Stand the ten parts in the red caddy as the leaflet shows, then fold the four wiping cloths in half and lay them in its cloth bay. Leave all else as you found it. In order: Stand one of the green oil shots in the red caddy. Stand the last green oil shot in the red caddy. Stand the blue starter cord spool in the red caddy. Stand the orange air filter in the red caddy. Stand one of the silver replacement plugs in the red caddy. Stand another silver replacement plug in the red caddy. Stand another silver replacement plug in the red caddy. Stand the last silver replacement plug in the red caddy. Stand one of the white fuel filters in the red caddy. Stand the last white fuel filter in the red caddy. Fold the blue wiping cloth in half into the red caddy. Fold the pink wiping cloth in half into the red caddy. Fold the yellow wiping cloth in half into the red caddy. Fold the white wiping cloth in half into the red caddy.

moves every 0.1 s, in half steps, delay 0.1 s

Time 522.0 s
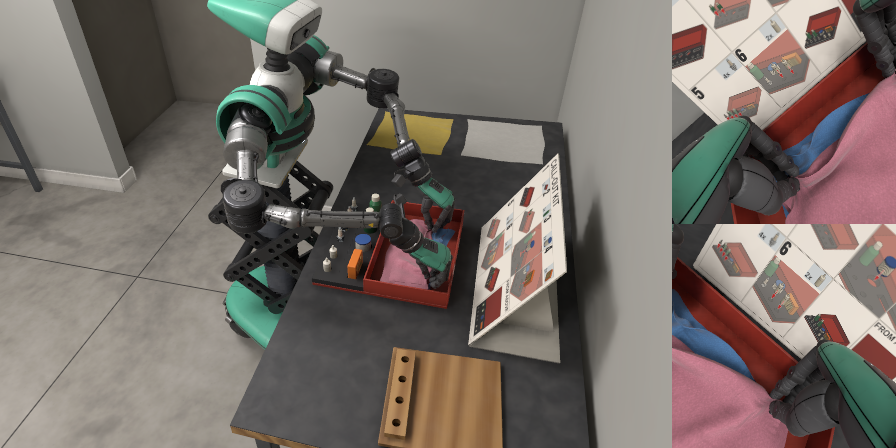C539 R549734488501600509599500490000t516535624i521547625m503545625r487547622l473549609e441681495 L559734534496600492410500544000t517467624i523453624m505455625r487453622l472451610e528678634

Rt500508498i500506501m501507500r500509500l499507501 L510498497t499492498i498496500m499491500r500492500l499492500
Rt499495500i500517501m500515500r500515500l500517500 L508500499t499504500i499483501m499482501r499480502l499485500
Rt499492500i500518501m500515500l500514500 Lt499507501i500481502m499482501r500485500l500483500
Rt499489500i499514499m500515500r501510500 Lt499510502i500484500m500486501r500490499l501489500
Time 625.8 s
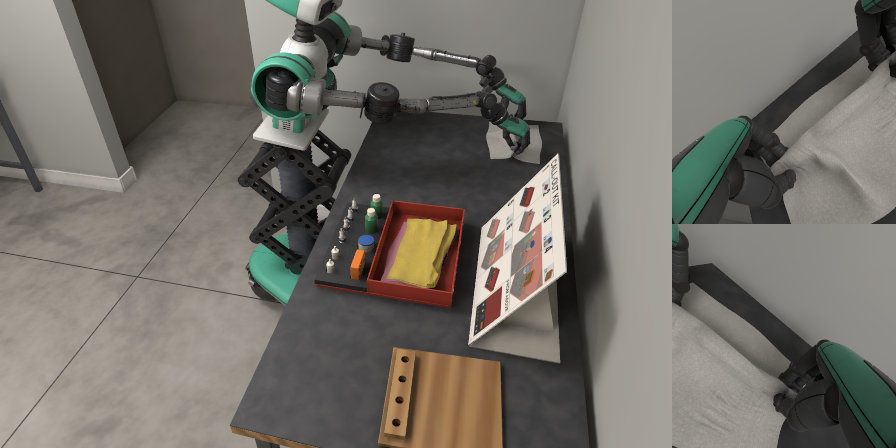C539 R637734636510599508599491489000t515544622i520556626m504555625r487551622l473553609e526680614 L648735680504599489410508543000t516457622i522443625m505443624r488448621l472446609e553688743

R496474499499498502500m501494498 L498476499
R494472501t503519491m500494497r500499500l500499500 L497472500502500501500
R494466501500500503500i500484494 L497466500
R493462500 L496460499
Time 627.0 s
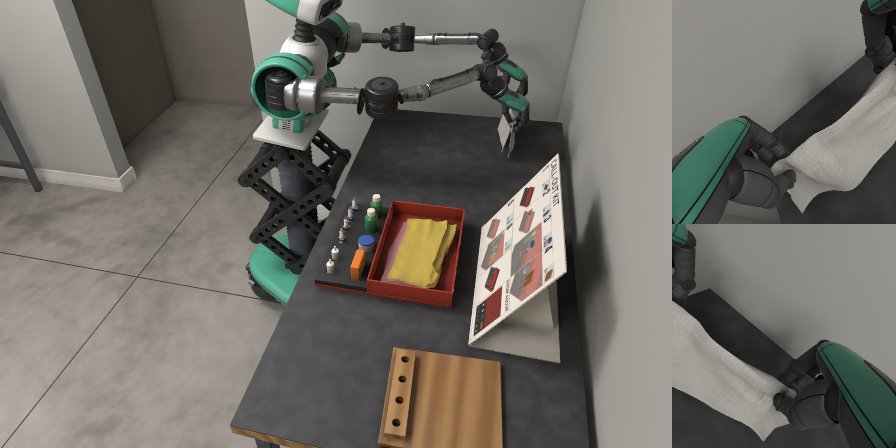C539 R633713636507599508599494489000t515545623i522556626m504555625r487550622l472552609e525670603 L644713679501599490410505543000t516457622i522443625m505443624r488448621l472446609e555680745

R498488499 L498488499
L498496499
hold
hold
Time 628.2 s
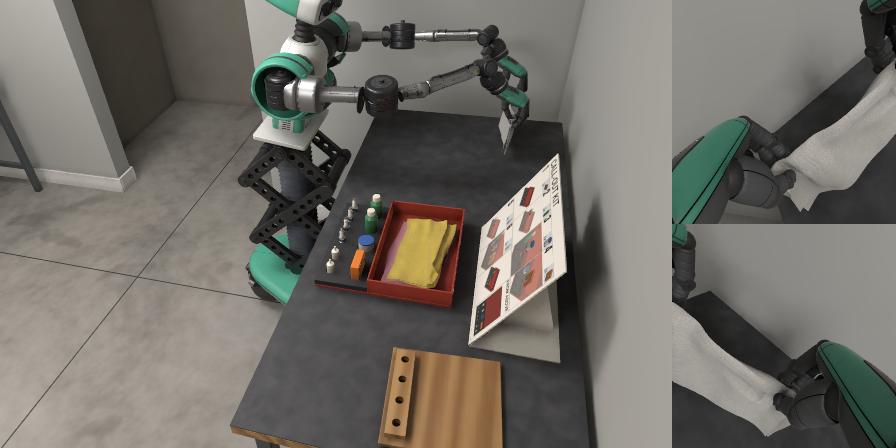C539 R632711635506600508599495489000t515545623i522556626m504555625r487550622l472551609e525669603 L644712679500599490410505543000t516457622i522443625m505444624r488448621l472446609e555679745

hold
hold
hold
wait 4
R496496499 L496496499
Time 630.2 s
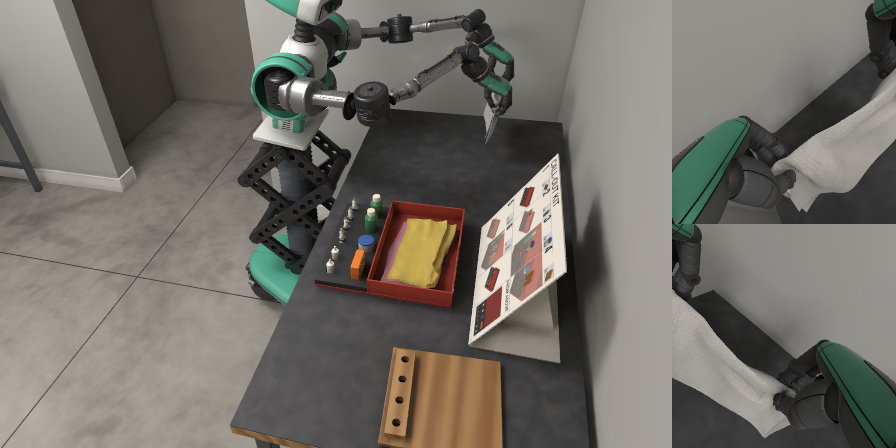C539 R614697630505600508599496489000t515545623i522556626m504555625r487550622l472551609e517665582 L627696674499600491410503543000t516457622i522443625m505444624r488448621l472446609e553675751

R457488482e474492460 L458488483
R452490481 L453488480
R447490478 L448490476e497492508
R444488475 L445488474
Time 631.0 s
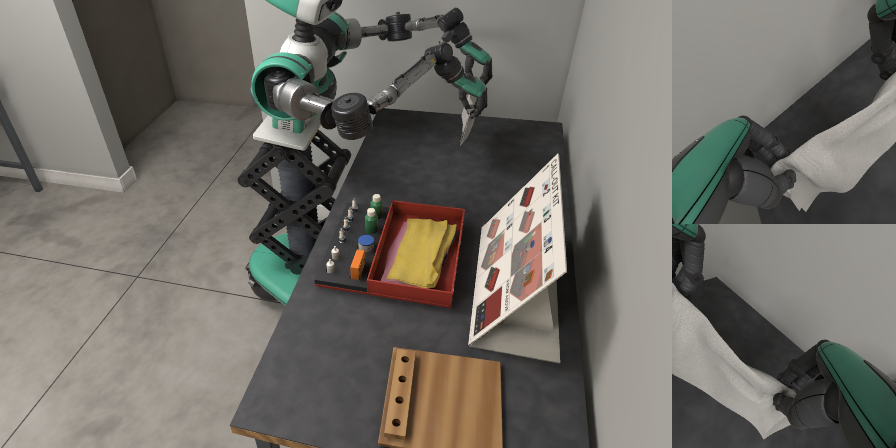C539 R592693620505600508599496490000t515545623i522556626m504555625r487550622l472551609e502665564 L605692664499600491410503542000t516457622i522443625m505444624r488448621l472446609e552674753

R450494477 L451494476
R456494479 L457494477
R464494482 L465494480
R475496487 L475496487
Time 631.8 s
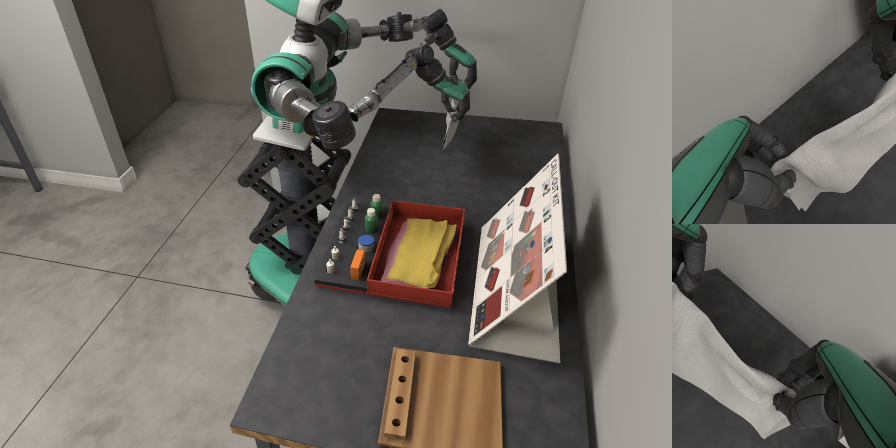C539 R580692615504600508599497490000t515545623i522556626m504555625r487550622l472551609e492665557 L594691658499600491410503543000t516457622i522443625m505444624r488448621l472446609e553674751

hold
hold
hold
B500499500
B500493500
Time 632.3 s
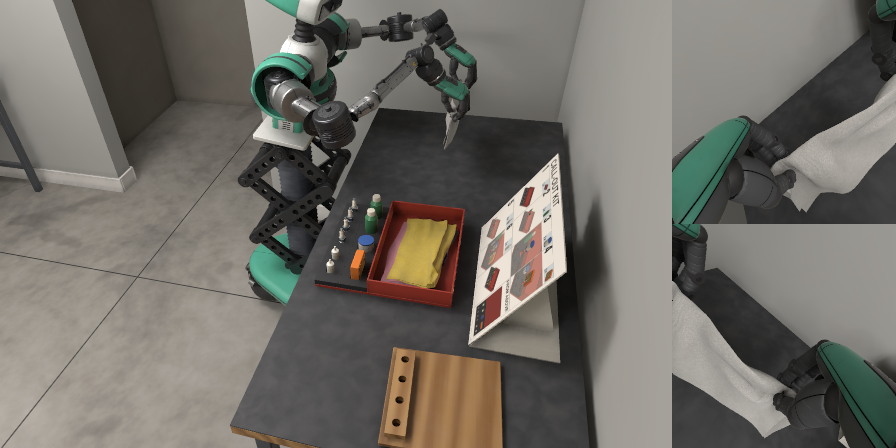C539 R580692615504600508599497490000t515545623i522556626m504555625r487550622l472551609e492665557 L594691658499600491410503543000t516457622i522443625m505444624r488448621l472446609e553674751

B499482500
B499470501
B498460501
B498452501
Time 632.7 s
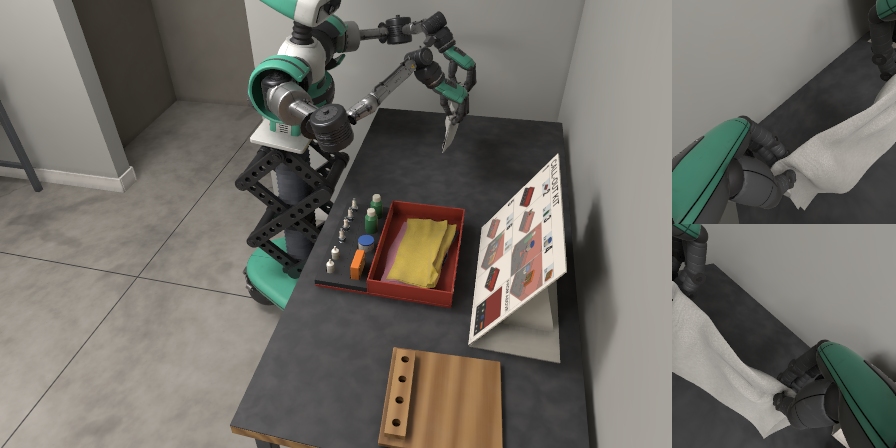C539 R577692605504600508599497490000t515545623i522556626m504555625r487550622l472551609e489665546 L591691648499600490410503543000t516457622i522443625m505444624r488448621l472446609e550674741

B498447501
B498444501
B498443501
B498445501
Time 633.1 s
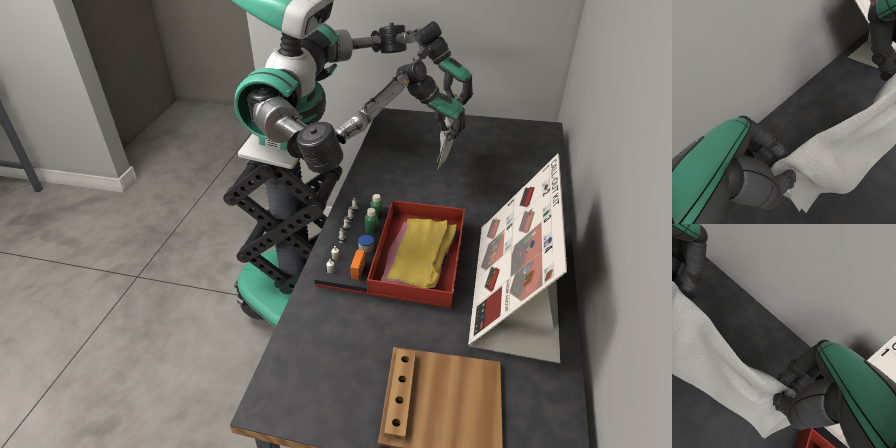C539 R570692582504600508599497490000t515545623i522556626m504555625r487550622l472551609e482665524 L583691625499600491409503542000t516457622i522443625m505444624r488448621l472446609e542674719

B498450501
B498456500
B499465500
L501500506500500500500 B499475500
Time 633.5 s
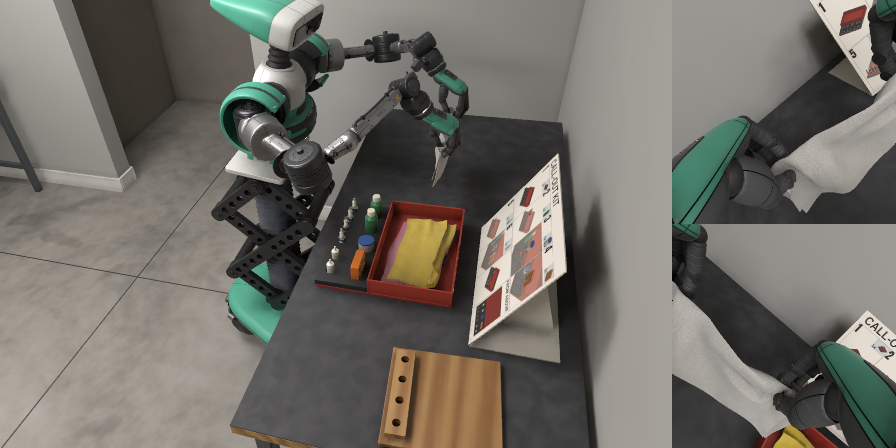C539 R563692564504600509599497490000t515545623i522556626m504555625r487550622l472551609e476665506 L577691607499600491409503542000t516457622i522443625m505444624r488448621l472446609e536674700

B499487500
L501500508
hold
hold
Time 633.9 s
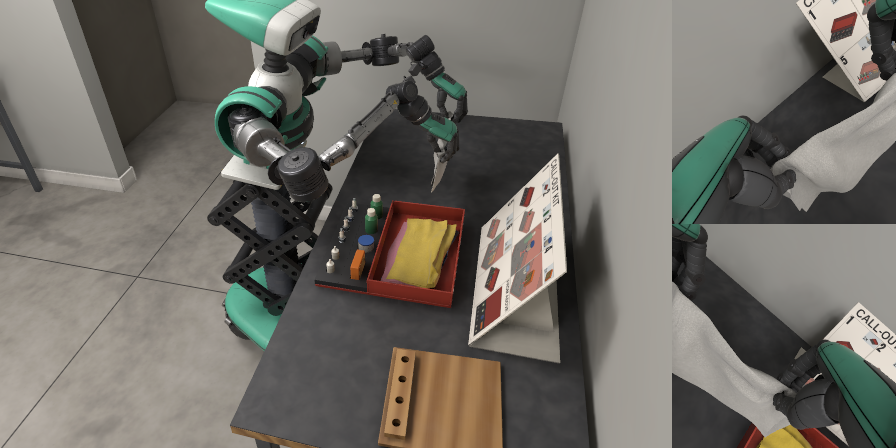C539 R562692561504600508599497490000t515545623i522556626m504555625r487550622l472551609e475665503 L576691604499600491409503542000t516457622i522443625m505444624r488448621l472446609e535673697

hold
hold
hold
hold
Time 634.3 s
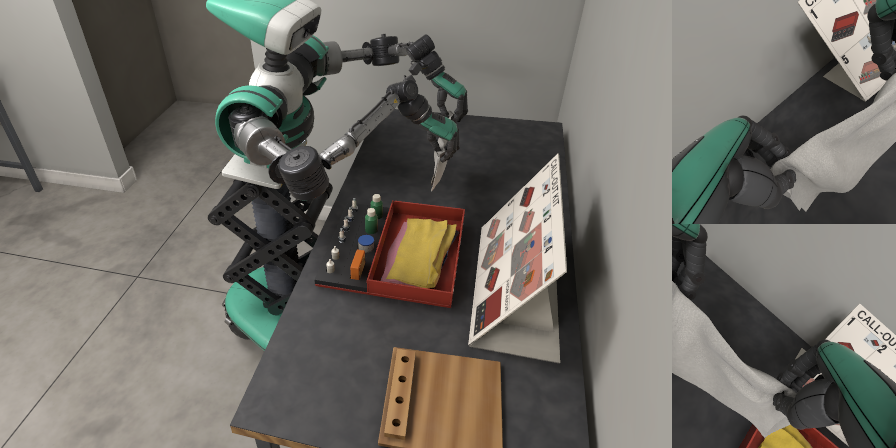C539 R562692561504600508599497490000t515545623i522556626m504555625r487550622l472551609e475665503 L576691604499600491409503542000t516457622i522443625m505444624r488448621l472446609e535673697

hold
hold
hold
hold
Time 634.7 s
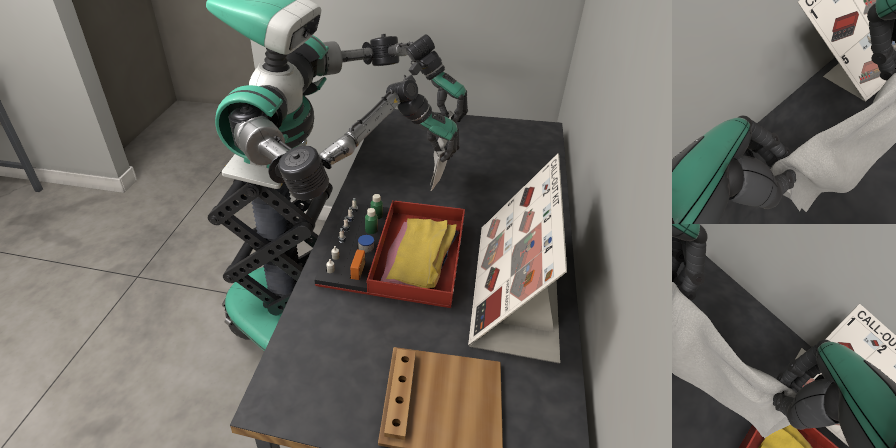C539 R563692561504600508599497490000t515545623i522556626m504555625r487550622l472551609e475665503 L576691604499600491409503542000t516457622i522443625m505444624r488448621l472446609e535673697

hold
R496500495 L496500495
R491500484 L493500485
R485500470 L485500470500502500500
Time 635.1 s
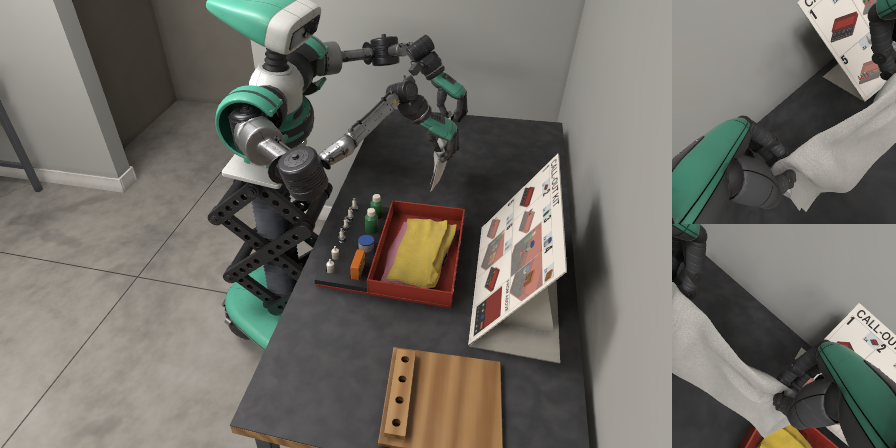C539 R561692559504600508599497490000t515545623i522556626m504555625r487550622l472551609e474665502 L575691602499600491409503542000t516457622i522443625m505444624r488448621l472446609e535674696

R479500456500502500500 L478500458
R475500446 L473500447
R469500439 L471502441
R467502433 L465502434498502499500
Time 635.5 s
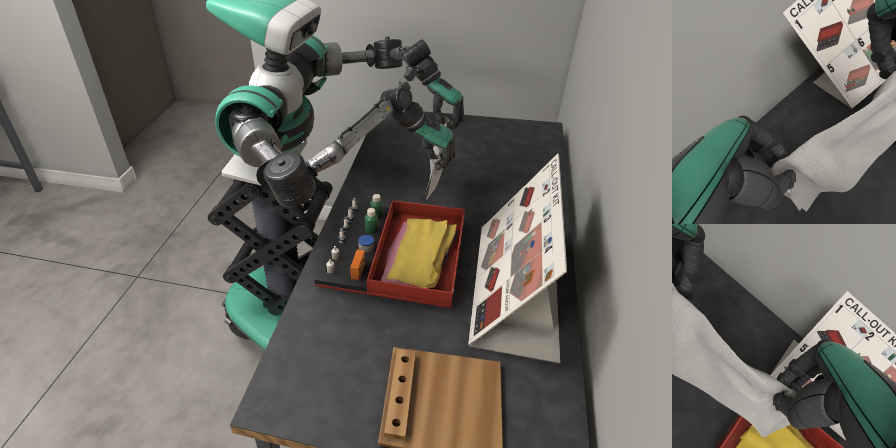C539 R557692549504600508599497489000t515545623i522556626m504555625r487550622l472551609e464667497 L570692593499600491410503543000t516457622i522443625m505444624r488448621l472446609e538673688

R464502429 L463502430
R466502427502502501500 L464502429500502500500e509488438
R466502427 L464502429
R465502432 L465502432
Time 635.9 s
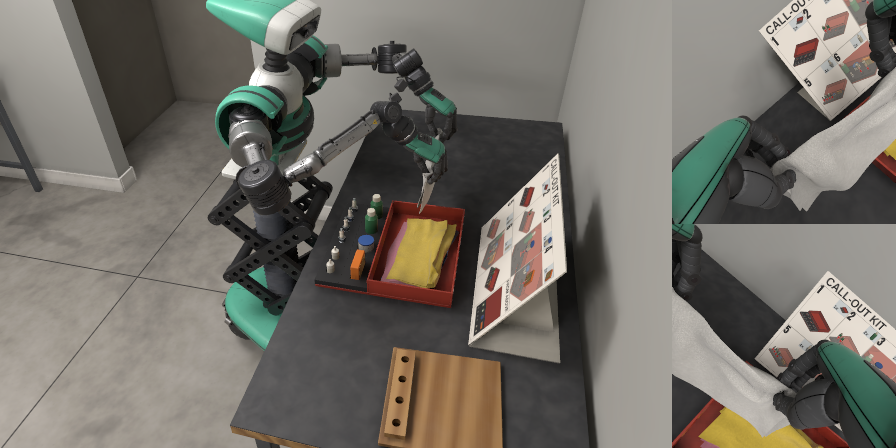C539 R548693532504600509599497488000t515545623i522556626m504555625r487550622l472551609e450668493 L562692576499600491410503544000t516457622i522443625m505444624r488448621l472446609e540672675

R466502437 L466502437500502497500
R466504440 L466504440
R466504440 L467506443
R466508437 L465508439
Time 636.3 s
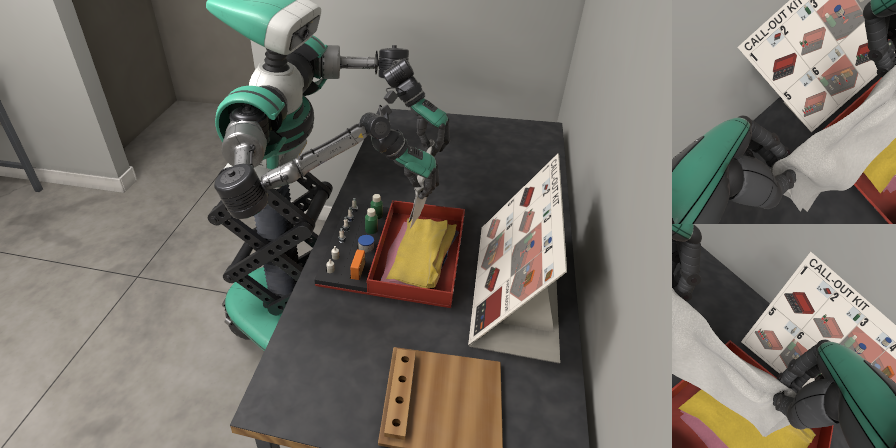C539 R542694521504600508599497489000t515545623i522556626m504555625r487550622l472551609e438668492 L556693564500600491411504545000t516457622i522443625m505444624r488448621l472446609e539671662

R464510436 L463510438
R463512438 L463514438e487494442
R464514440 L464514440e485492445
R466514444 L466512444
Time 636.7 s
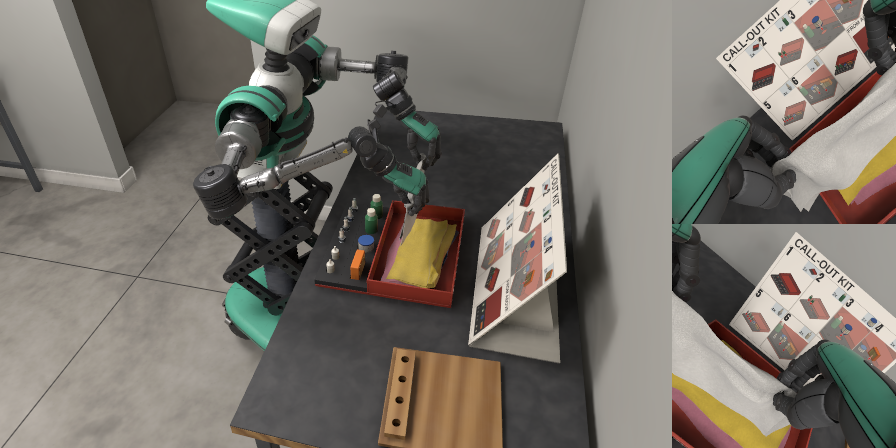C539 R534696507504600508599497489000t515545623i522556626m504555625r487550622l472551609e427667492 L548696551500600491411504545000t516457622i522443625m505444624r488448621l472446609e536670649

R468514451501500498500 L468514451
R475516463 L473516462e487490466
R479516471 L479514471e492478477
R485516480 L485514480e495480487
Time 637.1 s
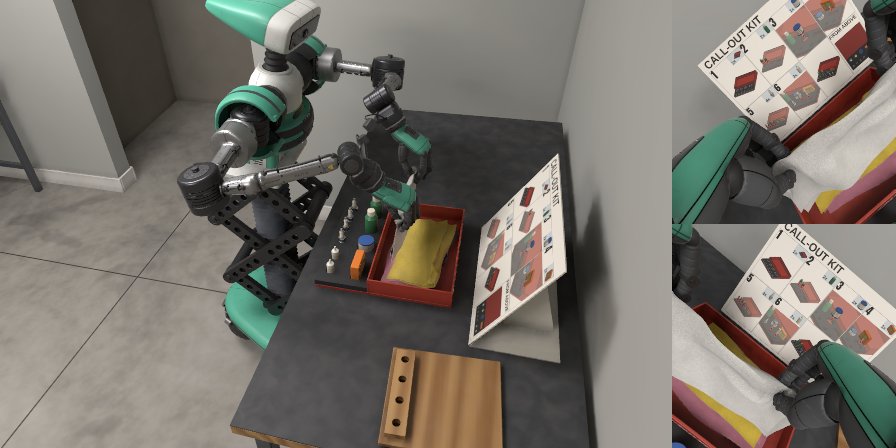C539 R529700498505599509599496489000t515545623i522556626m504555625r487550622l472551609e419666494 L542699542500600491411504545000t516457622i522443625m505444624r488448621l472446609e533668641

R488518486 L490518486499500502500e495490489
R491518489 L492518490e496492492
R491518491 L493518493e498492496
R495514494 L495516494e498490496
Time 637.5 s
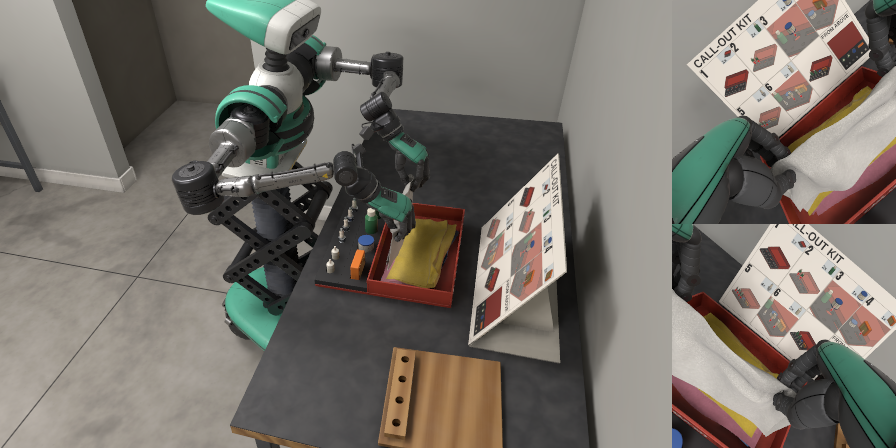C539 R526704496505599509599497489000t515545623i522556626m504555625r487550622l472551609e416666495 L540703539499600491411504545000t516457622i522443625m505444624r488448621l472446609e532666640

R496510495 L496510495e498490496
L498504499
hold
hold
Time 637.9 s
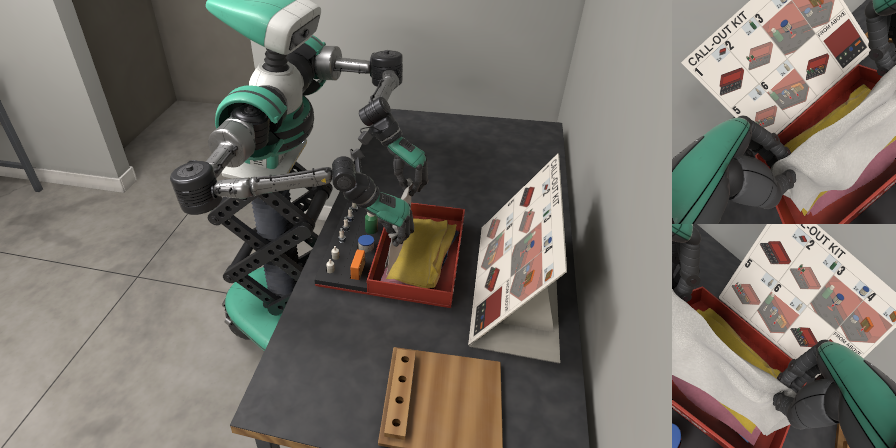C539 R526705495505600509599497489000t515545623i522556626m504555625r487550622l472551609e416666495 L540705539499600491411504545000t516457622i522443625m505444624r488448621l472446609e532665639

R499500502 L500498500
hold
hold
hold
hold
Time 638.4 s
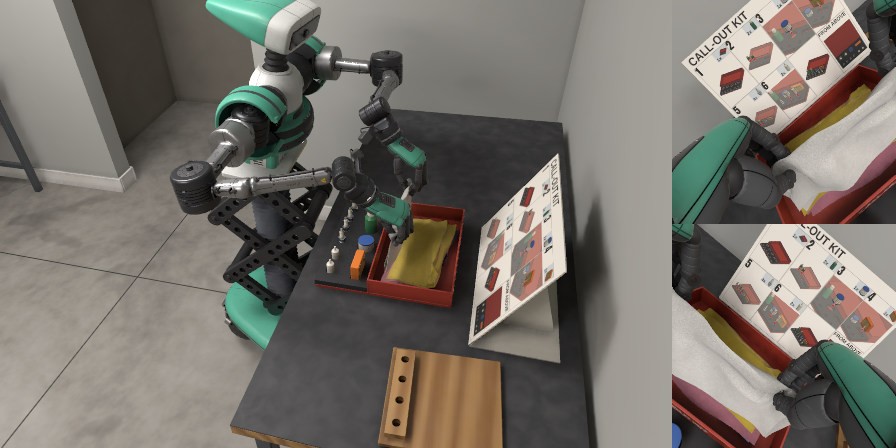C539 R526705495505600509599497489000t515545623i522556626m504555625r487550622l472551609e416666495 L540705539499600491411504545000t516457622i522443625m505444624r488448621l472446609e532665639

R500502500 L499502502
R500504500 L499506502
R498510499498498499500 L497512500500498500500
R497514500 L497516500
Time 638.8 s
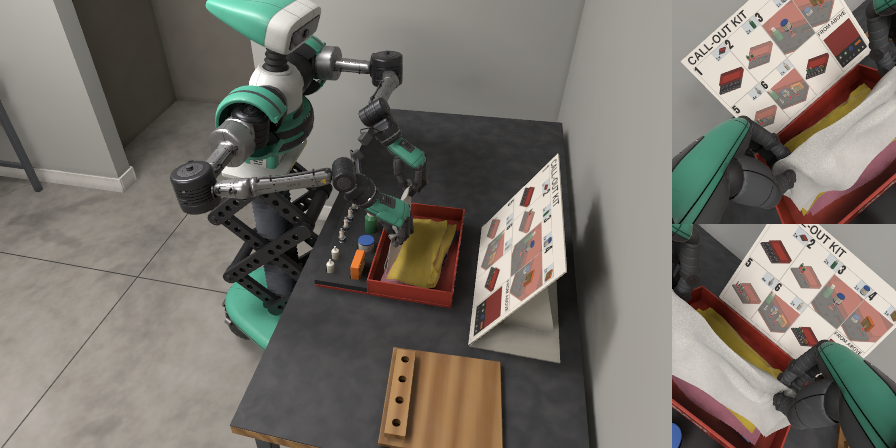C539 R526706495505600509599496489000t515545623i522556626m504555625r487550622l472551609e415666495 L540706539499600491410504544000t516457622i522443625m505444624r488448621l472446609e532665639

R497516500499498502500 L497518500
R500516500499498502500 L499518502
R503516500 L502518501
R503516500 L503518500
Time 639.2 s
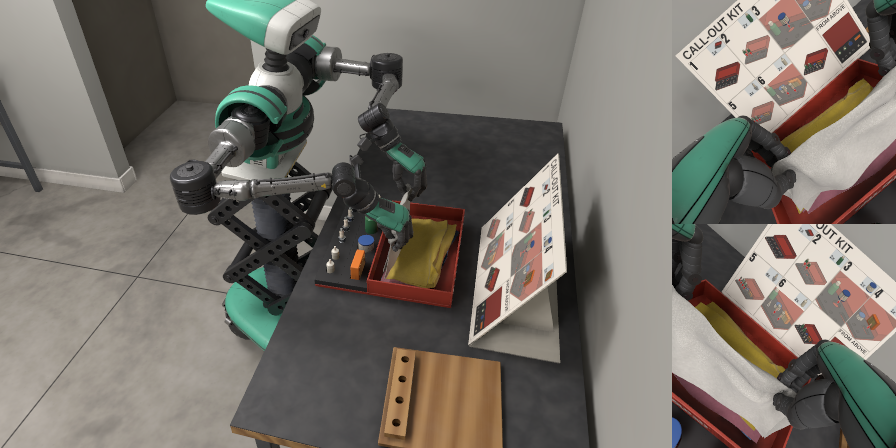C539 R526710495504600508599497490000t515545623i522556626m504555625r487550622l472551609e415666495 L539710539499600491410504544000t516457622i522443625m505444624r488448621l472446609e532668639

R506518499 L507518497
R507520497 L507518497
R510518497 L510518497
R512516496 L512516496
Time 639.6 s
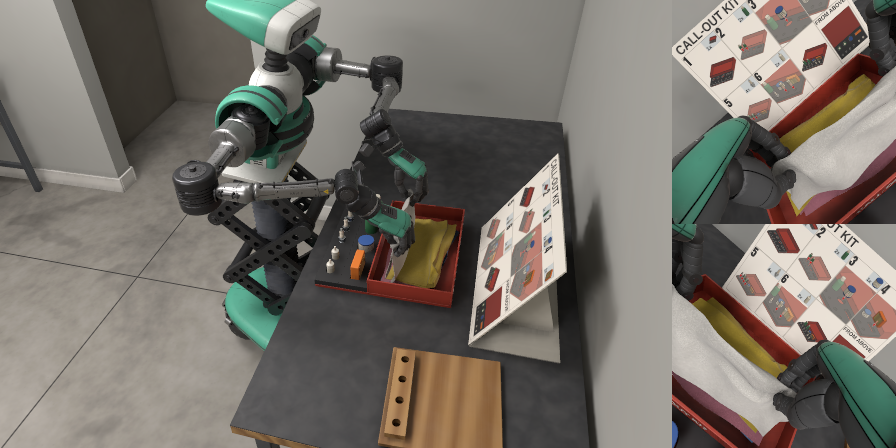C539 R527714495504600508599497490000t515545623i522556626m504555625r487550622l472551609e417667495 L541714538499600491410503544000t516457622i522443625m505444624r488448621l472446609e532670639

R515516496 L514516498
R518516495 L515516496
R518514495 L518516495
R519514497 L518514495
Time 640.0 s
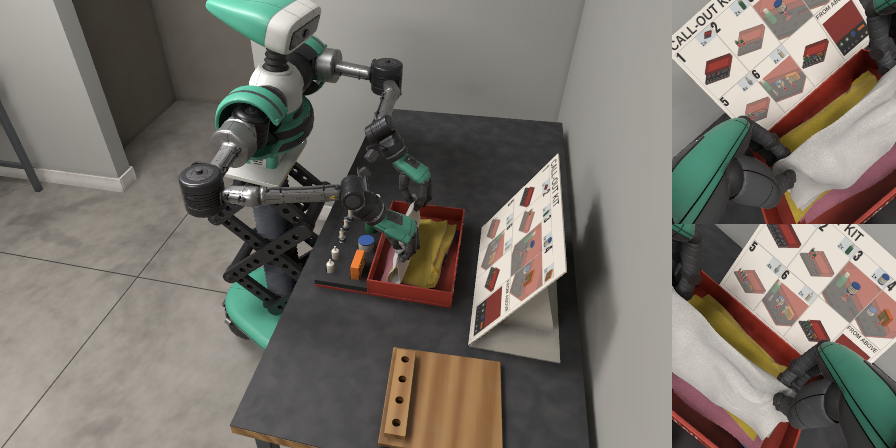C539 R531718494504600508599497490000t515545623i522556626m504555625r487550622l472551609e420668494 L544718537499600491410504544000t516457622i522443625m505444624r488448621l472446609e532671639

R521514495 L518514495e498500496
R521514495 L521514495
R519514494 L519514494
R518516495 L518516495
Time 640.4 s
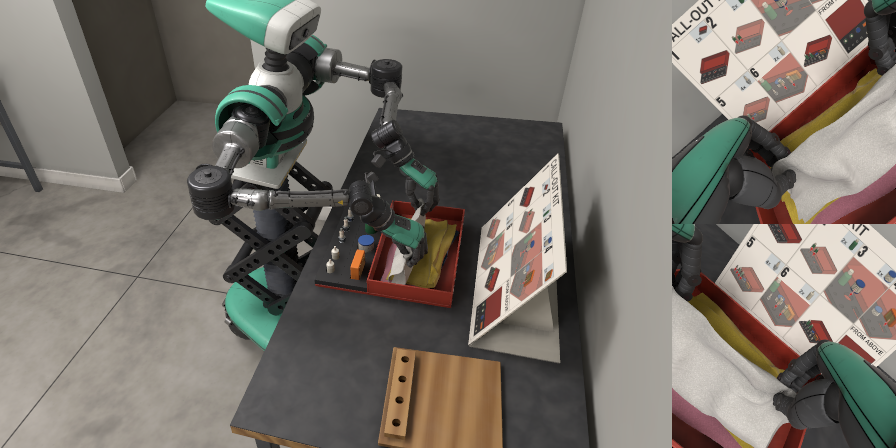C539 R535721492504600508599497490000t515545623i522556626m504555625r487550622l472551609e425669493 L548721536499600491410503544000t516457622i522443625m505444624r488448621l472446609e531672638

R518516495 L518514495
R519516497 L517516497
R519516494 L518518495
R521518495 L518518495
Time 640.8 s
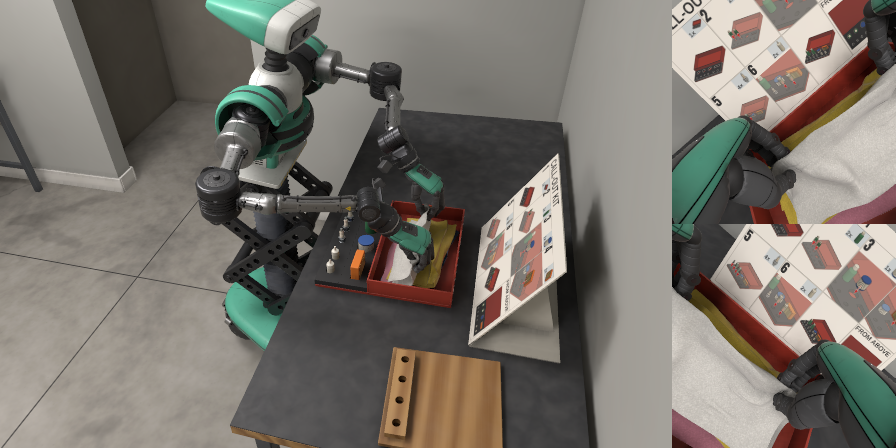C539 R540725491504600508599497490000t515545623i522556626m504555625r487550622l472551609e429671492 L553725535499600491410503544000t516457622i522443625m505444624r488448621l472446609e531674637

R519518494 L518516495
R519516497 L518516495
R516514494 L516514494
R514512498 L514512498
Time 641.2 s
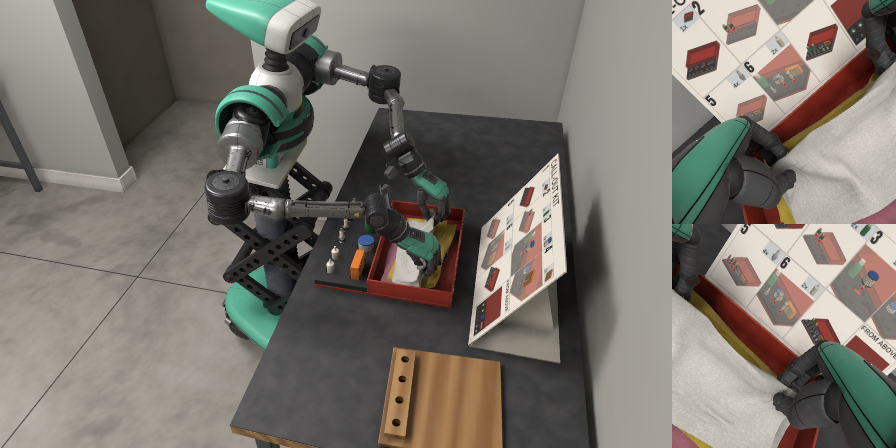C539 R543728490504600508599497490000t515545623i522556626m504555625r487550622l472551609e434673492 L556728534499600491410503544000t516457622i522443625m505444624r488448621l472446609e530676635

R510508497 L511508498
R507506497 L506504499
R503502500 L503502500
hold
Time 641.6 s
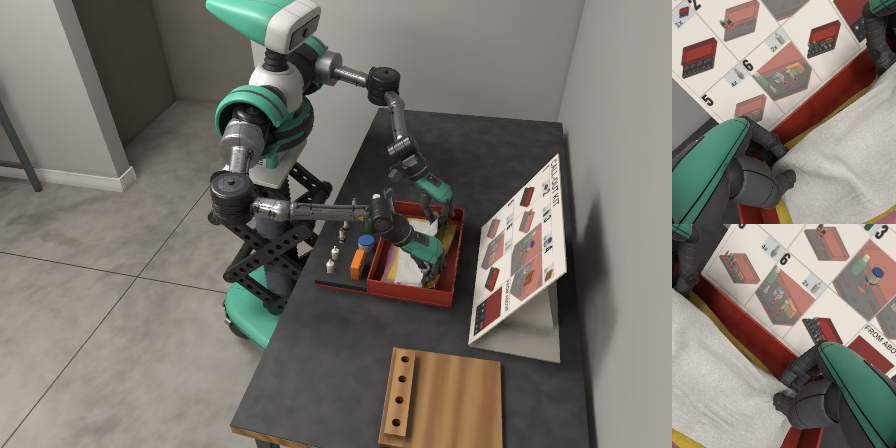C539 R545730490504600508599497490000t515545623i522556626m504555625r487550622l472551609e435673492 L558729534499600491410504544000t516457622i522443625m505444624r488448621l472446609e529677635

hold
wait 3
R502500501 L500498503
hold
hold
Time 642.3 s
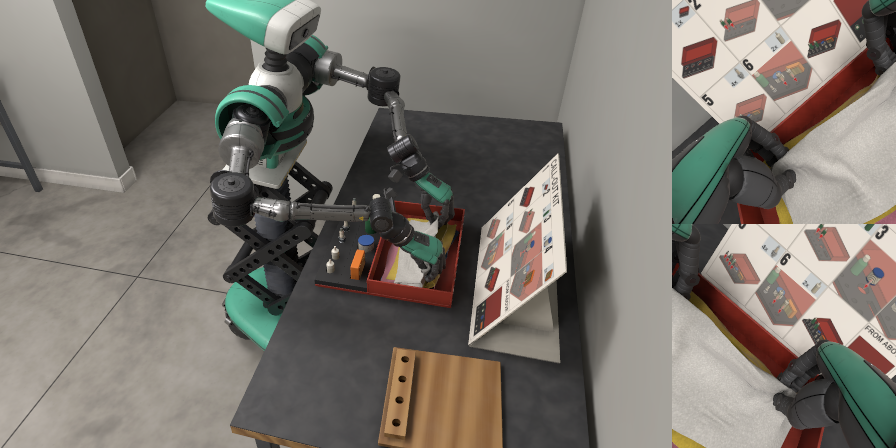C539 R545730490504600508599497490000t515545623i522556626m504555625r487550622l472551609e435673492 L558729534499600491410504544000t516457622i522443625m505444624r488448621l472446609e530677635

R499498502
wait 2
Rt503519491 Lt501482492i498513495m500506498
Rt502511495i499490496m500498498r500504500l499505500 Lt501490496i498507497m500502499r500496501l500496500
Rt500495500i499502499m500506500r500508500l499509500 Lt499505500i499497499m500495500r500490501l500492500
R500498500t500483502i499510499m500511500r500519501l500516500 Lt499515502i500491500m500489500r500486500l500487500
Rt500481502i499512499m500512500r500514500 Lt499518503i500490501m500489501r500488500
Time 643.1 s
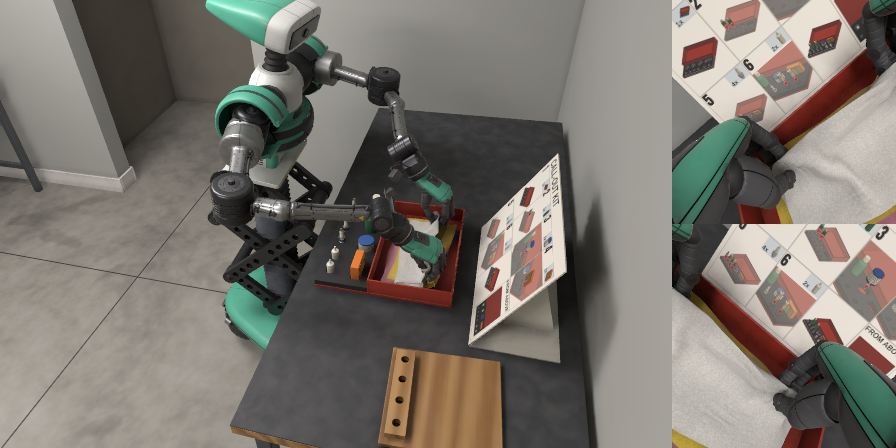C539 R545730490504600508599497490004t515540623i521558625m504560625r487558622l471560609e435673492 L558729534499600491410504544007t516461622i521440624m504439624r488439622l472438609e530677635

Rm500507500r500510500l500509500 Lm500493501l500492500
Rt500494500i500504500l501505500 Lt500506500r500497500
Lt500501500
R500500500
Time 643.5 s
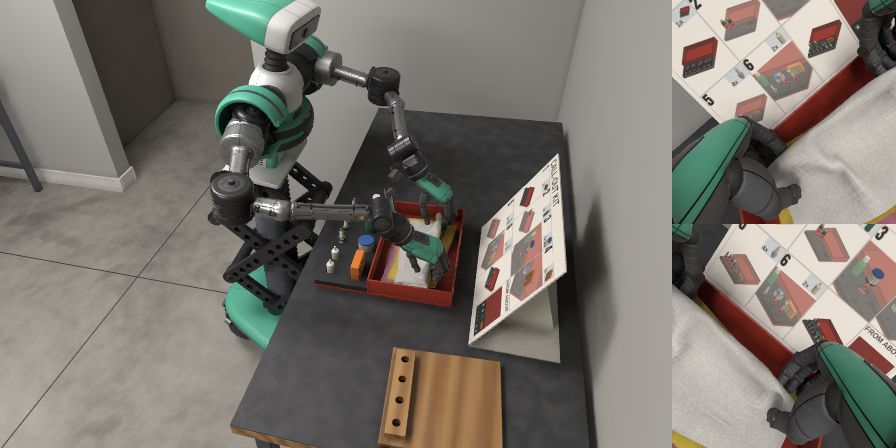C539 R545729490504600508599497490027t515526624i521568625m504567625r487568622l472569609e435673492 L558729534499600491410504544027t515474624i521433626m504432625r487432622l472431609e530677635

hold
L500498500
R502498501
L503498500
R503498500
R501498498
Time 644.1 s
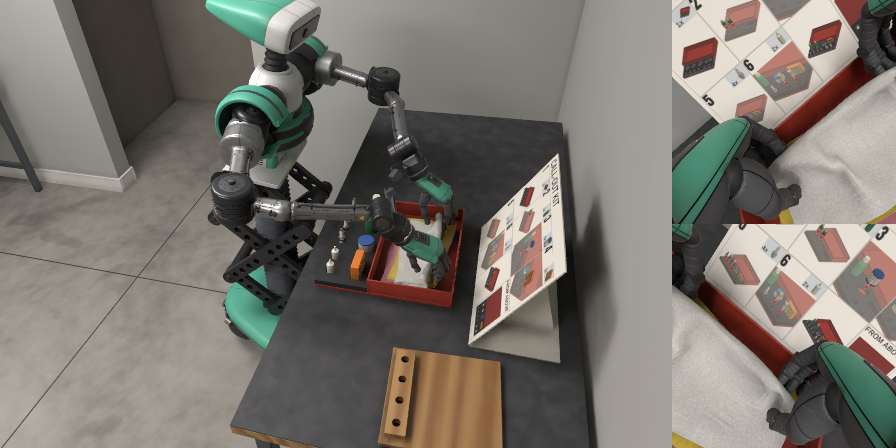C539 R545729490504600508599497490027t515526624i521568625m504567625r487568622l473570609e436673492 L558729534499600491410504544027t515474625i521433626m504432625r487432622l472431609e529677635

R501496498 L500496500
R503496500 L501496498
R502496501e506492499 L503496500
R502496501 L503496500
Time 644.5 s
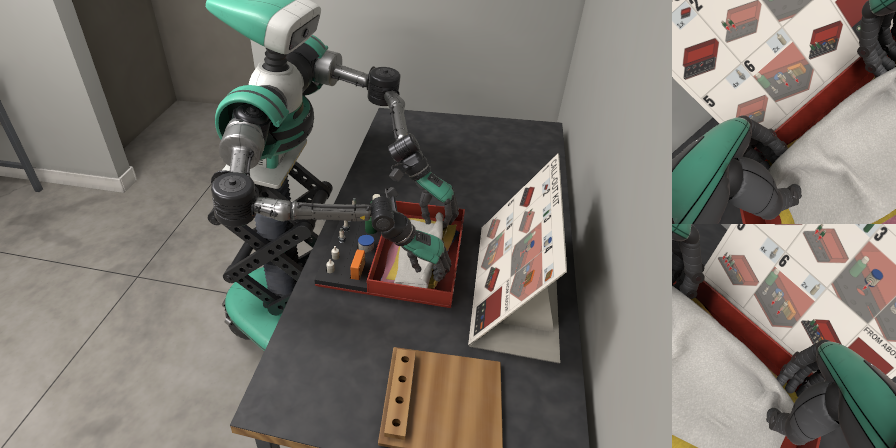C539 R546729490504600508599497490027t515526624i521568625m504567625r487568622l473570609e436673492 L559729534499600491410504544027t515474625i521433626m504432625r487432622l472431609e529677635

R503496500 L503496500
R503498500 L503496500
R503496500 L503496500
hold
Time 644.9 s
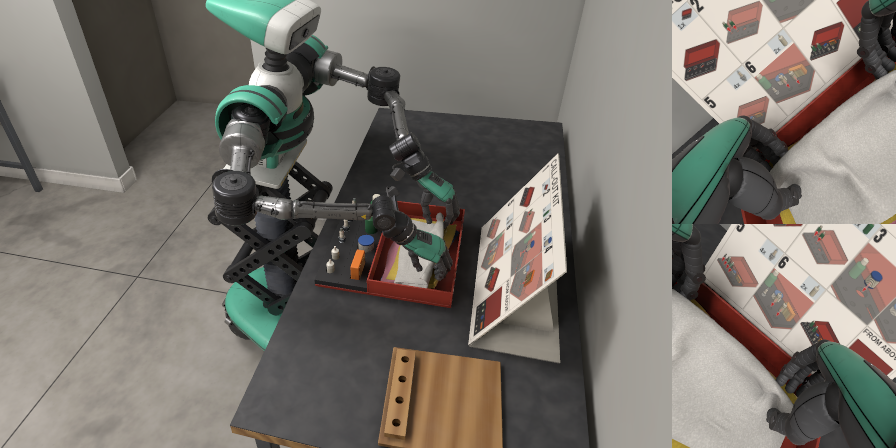C539 R547729489504600508599497490027t515526624i521568625m504567625r487568622l473570609e437672492 L559728533499600491410504544027t515474625i521433626m504432625r487432622l472431609e529676635

L500498500
R500498500 L500498500
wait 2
R503498500 L503498500
R506498499
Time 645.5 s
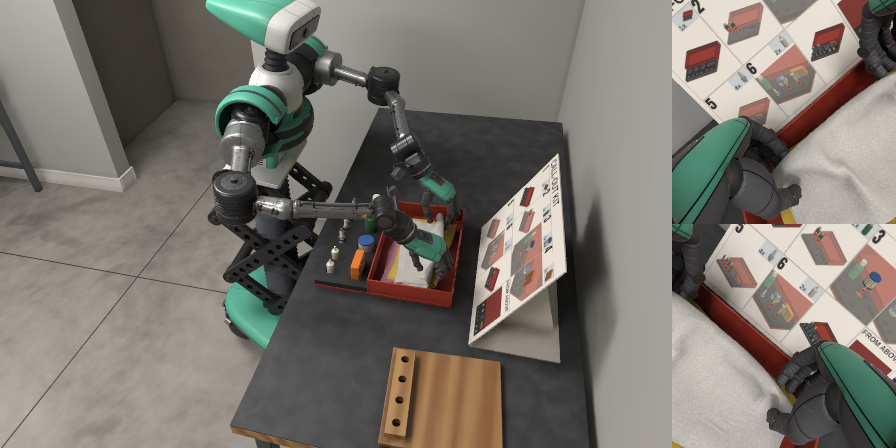C539 R547728489504600508599497490027t515526624i521568625m504567625r487568622l473570609e437672492 L560728533499600491410504544027t515474625i521433626m504432625r487432622l472431609e529676634

R508498499500498500500 L507498497
R508496499 L510498497500498500500
R511496498 L511498498
R512494496 L514496498
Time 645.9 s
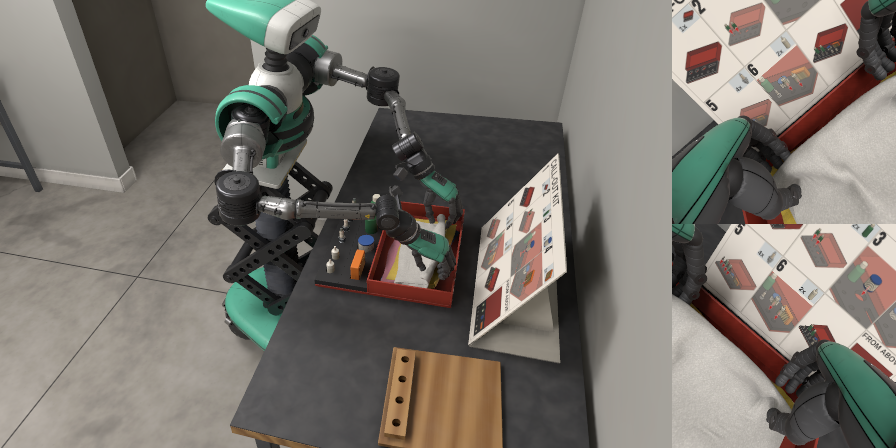C539 R549728489504600508600497491027t515526624i521568625m504567625r487568622l473570609e439673492 L562727533499600491410504543027t515474625i521433626m504432625r487432622l472431609e529676633

R514490498 L514492498
R514486498501500498500 L512486496
R512484496 L511482495
R510480497 L510480497
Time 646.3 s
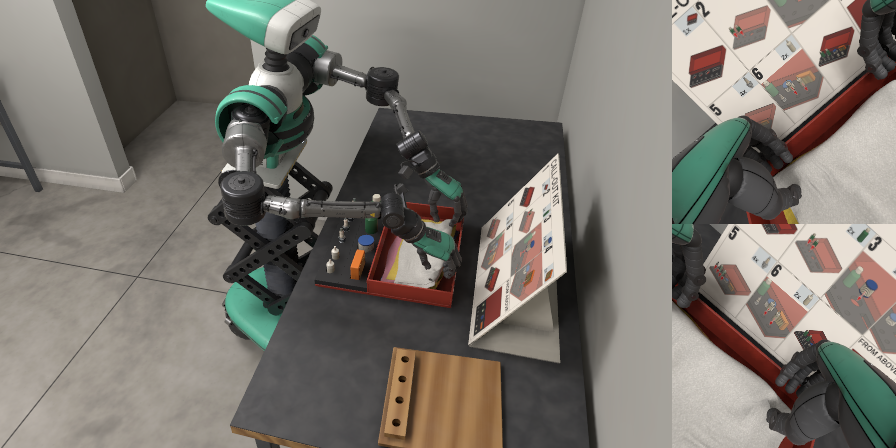C539 R552725488505600509600496491027t515526624i521568625m504567625r487568622l473570609e442673492 L564725532499600491410503543027t515474625i521433626m504432625r487432622l472431609e528675632

R504476498 L506476499e501482498
R500472500 L503474502
R497468500 L499470504
R496468499 L498468503
